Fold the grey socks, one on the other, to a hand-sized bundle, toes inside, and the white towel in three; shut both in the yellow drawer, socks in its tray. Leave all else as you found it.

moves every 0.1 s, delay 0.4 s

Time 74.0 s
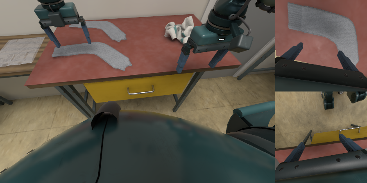C556 R548567318501600500402501479110e617524292 L435567353500600500598500520110e398523288

hold
R500498500 L500498500
R500493500e500493500 L500493500e500493500
R500487500e500486500 L500486500e500486500
R500480500e500480500 L500480500e500480500
R500476500e500478500 L500476500e500478500
R500472500e499476500 L500472500e501475500
R500476500e499478500 L500476500e501478500
R500481500e500482500 L500481500e500482500
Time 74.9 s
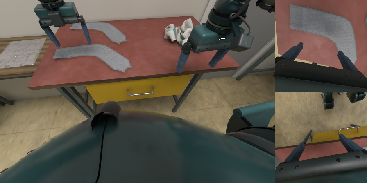C556 R548567318501600500402501479110e617524292 L435567353500600500598500520110e398524288

R500483500e500482501 L500484500e500483500
R500481500e500480500 L500481500e500480500
R500481500e500480500 L500481500e500480500
R500480500e500481500 L500480500e500480500
R500482500e500482500 L500482500e500481500
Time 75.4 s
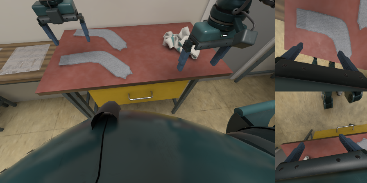C556 R548565318501600500402501479110e617524292 L435565353500600500598500520110e399523288

R500483500e500482500 L500483500e500482500
R500482500e500481500 L500481500e500482500
R500481500e500481500 L500481500e500481500
R500481500e500482500 L500482500e500482500
R500482500e500483500 L500483500e500483500
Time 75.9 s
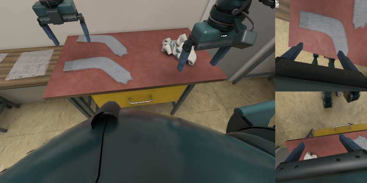C556 R548565318501600500402501479110e617524292 L435565353500600500598500520110e399523288

R500485500e500484500 L500485500e500484500
R500490500e501485500 L500489500e499486500
Le498492499
R500499500
hold
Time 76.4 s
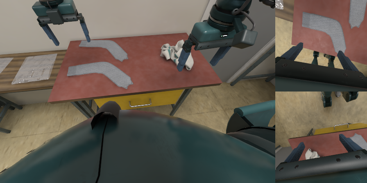C556 R548565318501600500402501479110e617523292 L435565353500600500598500520110e399523288

hold
hold
B502501500
B509505497
B521512493
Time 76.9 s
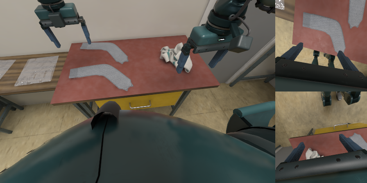C556 R548568318501600500402501479110e617524292 L435567353500600500598500520110e398523288

B535519490
B546525487
B552528485
B554530484
B552528485
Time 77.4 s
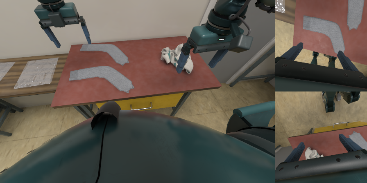C556 R548567318501600500402501479110e618524292 L435567353500600500598500520110e399523286

B546525486
B535519489
B523513493
hold
hold
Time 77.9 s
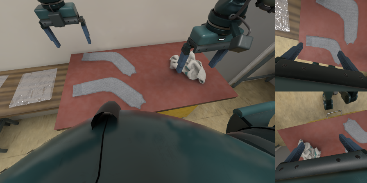C556 R548567318501600500402501479110e619524291 L435567353500600500598500520110e400523285

hold
hold
hold
hold
hold
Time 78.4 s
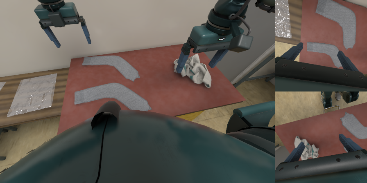C556 R548567318501600500402501479110e617524293 L435567353500600500598500520110e398523288

R483511512500511500460 L490516516508501502460
R466523524500522500460 L479533533517503503460
R456529530499527500460 L473544542520504504460
R456528530500527500460 L474542542521504504460
R458528530501527500460 L475541541522504504460
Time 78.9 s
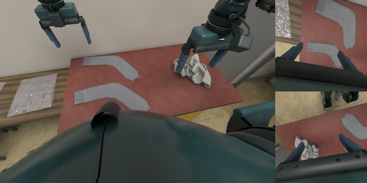C556 R547568318501600500402501480110e617524292 L435567353500600501598500520110e398523288

R458528530501527501463e459502530 L475541541522504503463e493524495
R457528530501527501500 L474542541522503503500e496524496
R457528530501528501500 L476539539521503503500
R457528530500528501500 L485525524513503502500
R457528531500527501500 L494509510
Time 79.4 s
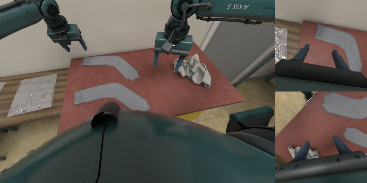C556 R526582333501600499404501527069e599523311 L422589374495593536599500514068e394534286

R457528530501527500500 L499499502502500500500
R460526528501526500500
R474517518501517501500
hold
hold
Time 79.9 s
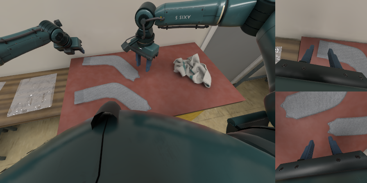C556 R504597348500600499427501569046e576527323 L415601387494582556600500510045e394544285

R500500501
R499500501
R500503500 L500504501
R500520500500500499500 L501521504496500499500
R500538501 L501538507492500499500
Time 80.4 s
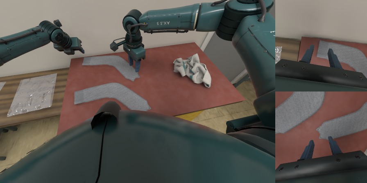C556 R495602354500600500442500582046e563532326 L415601387494582557599500510045e393544285

R500540502 L501542506493500499500
R500530501 L501532503
R500515500 L500516500
L500505500
hold
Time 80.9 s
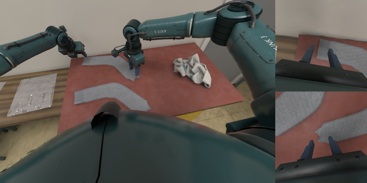C556 R495612354501600500442501582046e562536326 L415611389495586551599500510045e398548288

L500500500
R500500500
R500501500 L500501501499499500500
R500502500 L500502501
R500503500 L500502501
R500503500 L500502501
R500503500 L500502502
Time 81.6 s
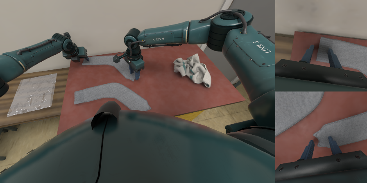C556 R495618354500600500442500581046e561540326 L415618389495586550599500510045e402552290

R500503500 L500503502
R500503500
R500503500 L500502501
R500504500 L500503501
R500504500
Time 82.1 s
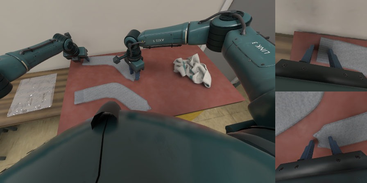C556 R495619354500600500442500582046e560541326 L415619390495587550599500511045e404553291

R500503500
R500503501500500501460 L500503500499500501460
R498503503500500501460 L503503501499500501460
R497503505500500500460 L506503501500500501460
R496503506499500499464 L506503501500500500467
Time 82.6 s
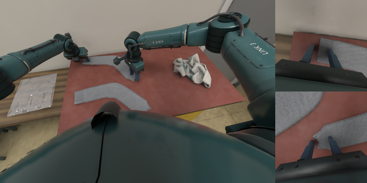C556 R495621355500600500442500582045e560542326 L415619390495587550599499511044e405553291

R496503506 L506503501
R496503505 L507503501
R496504505 L506503501
L505503500
hold
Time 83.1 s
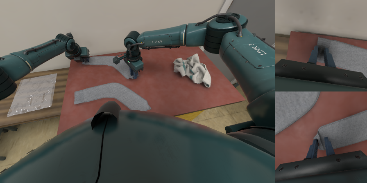C556 R493621357499600501442499582018e559542327 L417619391495587550599500511015e406553292

hold
hold
hold
R502490496500498500500 L502489493499498500500
R504477491500496500500 L504475485499497500500
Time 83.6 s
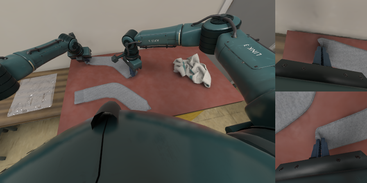C556 R492621359500600500442500582004e556543327 L420619391495587550599500511003e407553292

R505468487500495501500 L504467480500496501500
R507469484500494500500 L505470475500496500500
R509476479500494500500 L505478470500496500500e475483485
R512482474499494499500 L506485464500496500500
R514487468499494500500 L507491457500495500500
R516492463500494500500 L508494454500495500500
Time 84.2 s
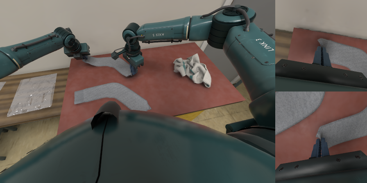C556 R494612355499600501438499578004e560538327 L421609384492587549599500515003e400549289

R517494461500494500500 L508495453499496500500
R517496460499494499500 L509496453499496500500e482493481
R515499461499494499500e515496495 L508497453499496500500
R512503463499495499500e513497496 L507499454500496500500
R507509467500497500500e507501498 L505504457500496500500
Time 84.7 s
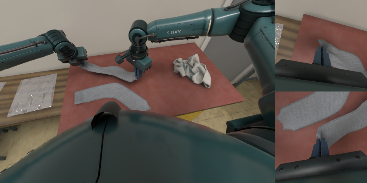C556 R501604339499600501430499571004e572532325 L425603364488586549597500523003e387544279

R502515471 L502511460499497500500
R498520473 L499517466
R496523475 L496522469
R495523477 L496525472
R496522480 L496524475
